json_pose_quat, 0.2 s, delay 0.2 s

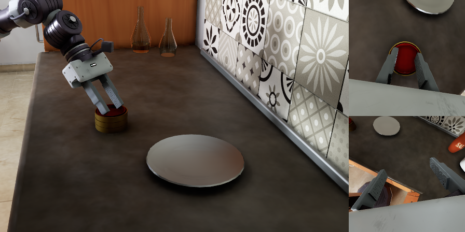R 405 -23 262, 35 69 -63, 93 -17 33, 104. L 200 487 46, 67 -4 -74, -5 -100 0, 39. Camera 763 -195 453, -45 78 -43, 86 51 3
{"right": {"position": [0.405, -0.023, 0.262], "rotation": [0.140, -0.647, -0.630, -0.406], "gripper": 0.104}, "left": {"position": [0.200, 0.487, 0.046], "rotation": [0.011, 0.933, -0.025, 0.359], "gripper": 0.039}}

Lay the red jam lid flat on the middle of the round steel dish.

{"right": {"rotation": [0.140, -0.647, -0.630, -0.407]}, "left": {"position": [0.199, 0.487, 0.061], "gripper": 0.041}}
